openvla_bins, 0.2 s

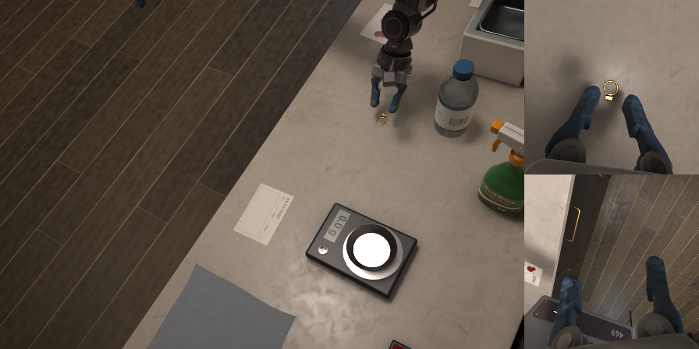R -202 -361 958, 29 54 79, -95 22 20, 72. L 269 -158 1056, -3 79 61, -84 -36 42, 26. Base. Camera 926, -21 -49 -85

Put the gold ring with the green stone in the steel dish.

128 128 128 128 128 128 255 130 134 138 128 128 128 92 128 128 128
